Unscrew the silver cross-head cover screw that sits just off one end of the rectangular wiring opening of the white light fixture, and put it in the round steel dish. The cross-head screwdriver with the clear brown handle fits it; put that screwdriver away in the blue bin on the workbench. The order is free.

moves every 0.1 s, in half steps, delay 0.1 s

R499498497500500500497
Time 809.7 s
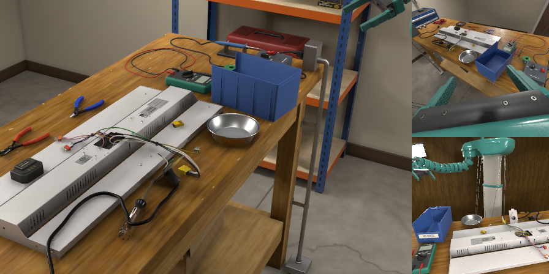C529 R608626651414549486479490597110e691606614

R486498488503500499500
R466498473506498500492
R441500453509496499500
R420504437512496498487e449512462
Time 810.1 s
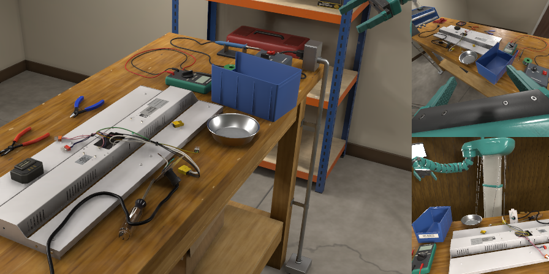C529 R603626648414550487478488597104e689606612

R419502435512496498500e440524461
R437500449511498500500e442538468
R453500462508498501500e440550473
R460500466506498500500e434550477
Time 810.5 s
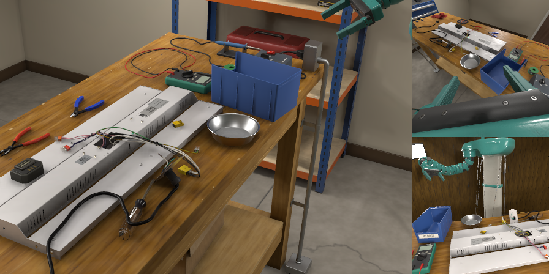C529 R588626637415552489475480595097e677611605

R454502464507498499494e426544470
R440504450510496497500e405542457
R428504438512496498494e389540444
R417506428512494498500e384534434
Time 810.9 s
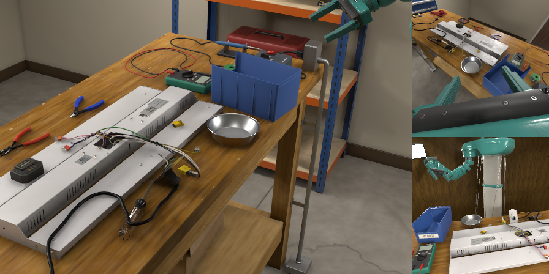C529 R578627629416553490473475593085e661620598

R409506420514494497494e384520425
R406504417517494496500e389510416
R407506411517494496494e395506412
R407506411519494497500e406502412
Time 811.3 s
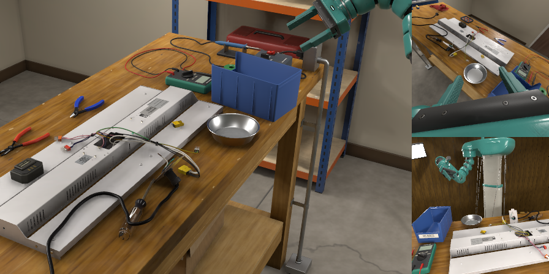C529 R560628613417555492469466589073e637625582

R408504413518494499494e418500415
R415504416516494498500e427500423
R426504422514494497500e436506435
R430506427514494497493e443508443
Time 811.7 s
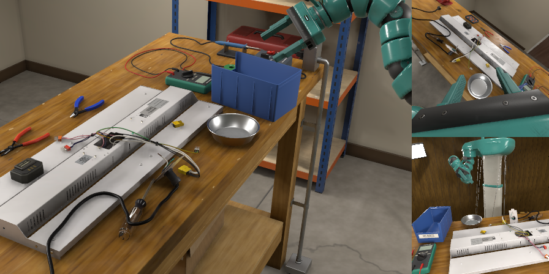C529 R541629596418557495465457583067e619625564

R429506426516494498500e449504440
R426506421517494496493e447506440
R422506415519494497500e445506439
R419506411519492497493e451502439
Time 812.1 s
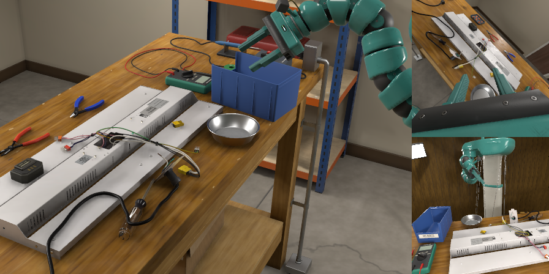C529 R526631581420560498460449576053e607627552

R420508409519492497500
R420508409520492497491
R423510408521490496500
R423510408521490496490
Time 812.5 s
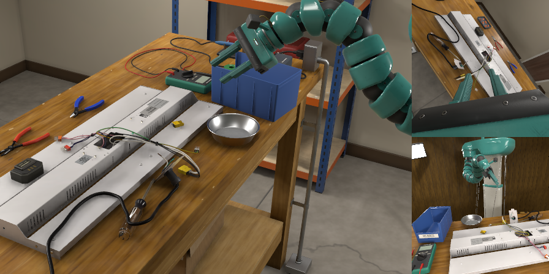C529 R508633562422562502453440565037e597626539

R425510409524490495500
R425512409526488495489
R428514412526486493500
R430518416527486492500
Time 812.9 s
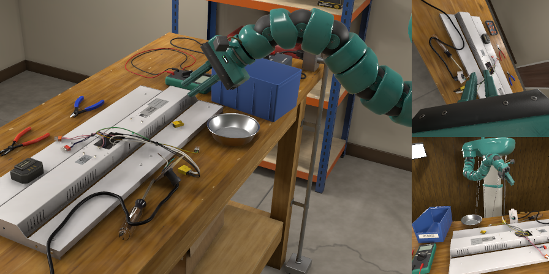C529 R491636543425566506445432550016e589621531

R434520424532482491500e449452471
R438524434535480488500e442456457
R452520455532482489500e452460459
R470516473525486491500e469456475
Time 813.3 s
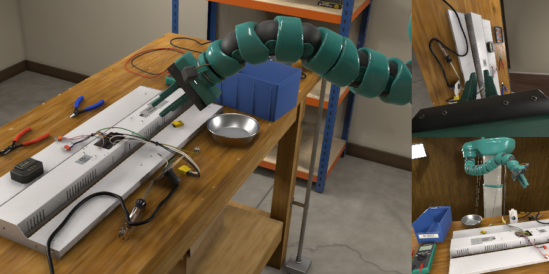C529 R477641528429570513435429525016e578611525

R487508490515490495500e485472490
Re494488498
hold
R504500500500500500500
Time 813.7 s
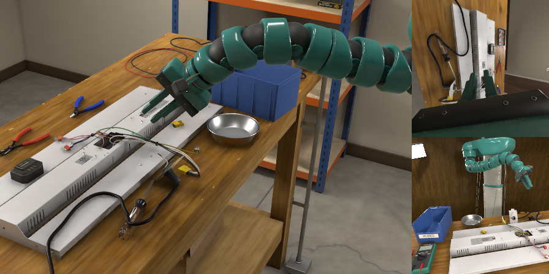C529 R474642526431571515431429515016e573604521

hold
hold
hold
R504496500
hold
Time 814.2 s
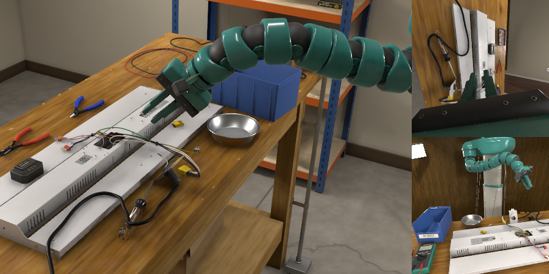C529 R474642526431571515431429515016e573604521

hold
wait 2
R503504497e500508500
R503516497e501520498
R503530499e500532500
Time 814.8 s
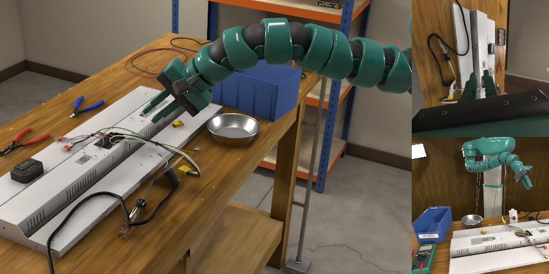C529 R474642527431571515431429515016e574605521

R503538499e501538503
R503546499e502544501
R503552499e500554500
R501546496e498552499
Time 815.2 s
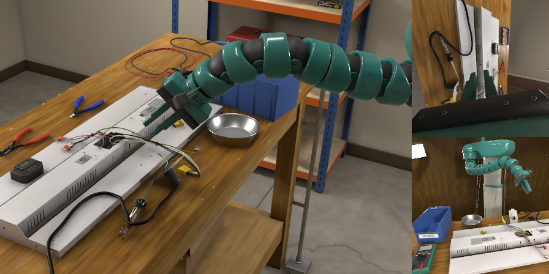C529 R474651527431571515431429515016e574613521

R501544496e501546498
R503546499e501544503
R503546499e500548500
R503542499e500548500
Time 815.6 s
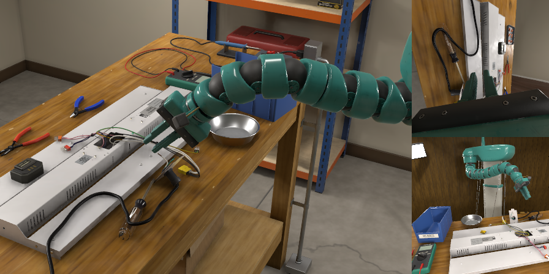C529 R474662527431571515431429515016e574624521

R501540496e500544500
R503544499e499546502
R503538499e500540500
R503530499e499532502
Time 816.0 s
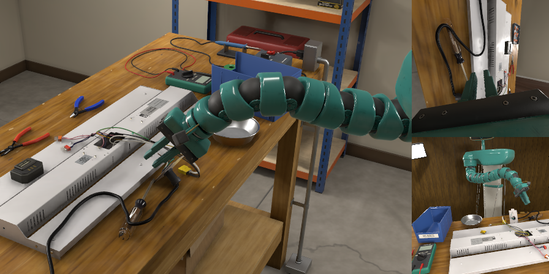C529 R474671527431571515431429515016e574634521

R501522498e500524500
R503532499e500534500
R503530499e499532502
R503524499e499526502
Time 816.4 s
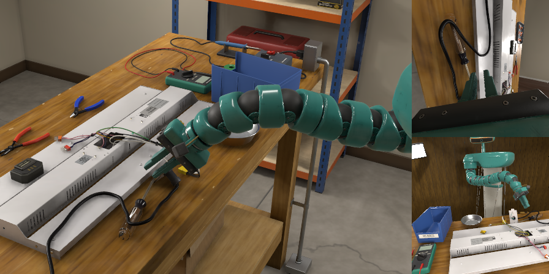C529 R474678527431571515431429515016e574640521

R503514499e499518502
R501516496e500518500
R501530498e499530502
R503536499e500540500
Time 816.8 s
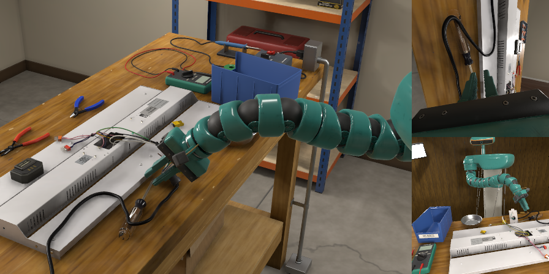C529 R474683526431571515431429515016e574645521

R503528499e499536502
R503514497
R503504499
hold
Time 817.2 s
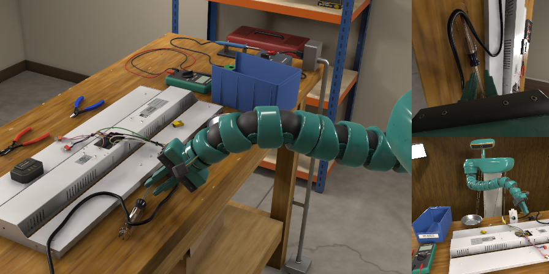C529 R474689526431571515431429515016e574652521

hold
hold
hold
R495514502500500500497
R488528504
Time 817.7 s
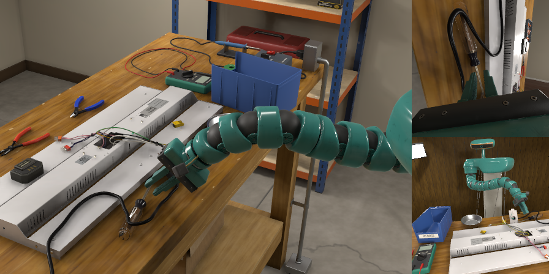C529 R474689527431571515431429515016e574652521

R485532505500498500500
R485526505
R486522503
R488514502
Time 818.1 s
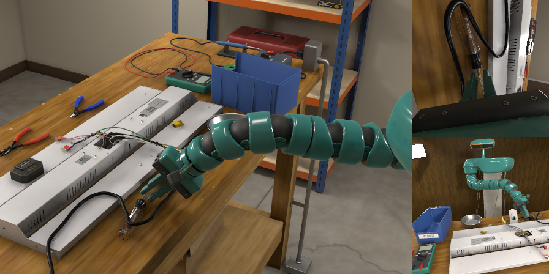C529 R471695528431571514431430514013e571651522

R492508499
R494504500
R498502499
hold
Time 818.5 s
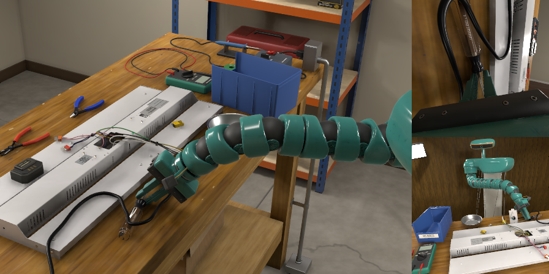C529 R468698528431571514431429514013e569649520

R503500499
R503500499500500500487
hold
hold
hold
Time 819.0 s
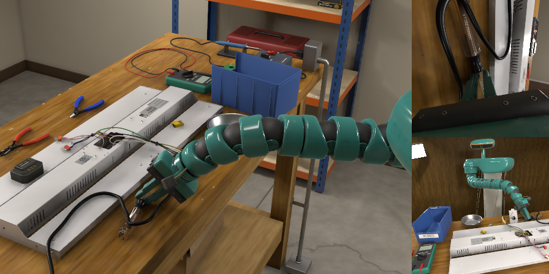C529 R468698528431571514431429514007e569649520

hold
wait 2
R501492498504500500500
R501486498511500500500
R502478501515500500500
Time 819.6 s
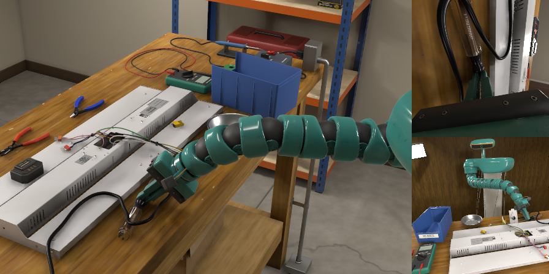C529 R468698528431571515430429514005e568648520

R504474506520500499500
R506470511522500498500
R508466518522500498500
R507462526520500499500
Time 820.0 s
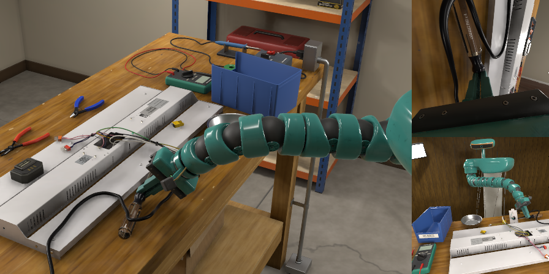C529 R468693530432569524430429504005e568645516

R508462533517500500500
R510466534513500499500
R512468535512500498500
R510468534510500497500
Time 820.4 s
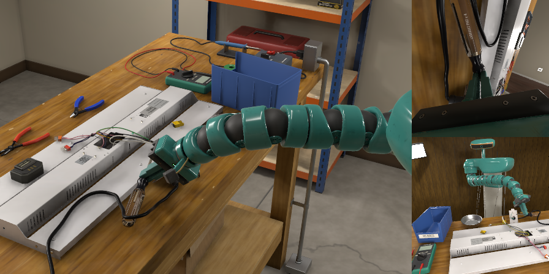C529 R470686536432566533429430494005e569639517

R508466533509500499500
R508460527509502499500
R507456520507502499500
R506458513507500499500
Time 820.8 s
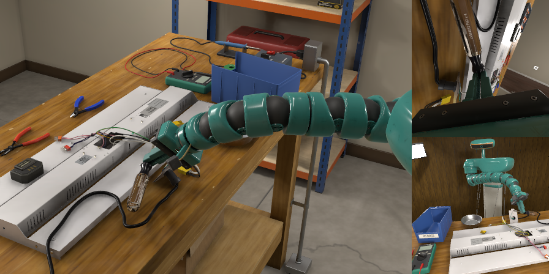C529 R471680543433564538428431489005e570634519

R503466508
R503480503
R503490499
Re492586499
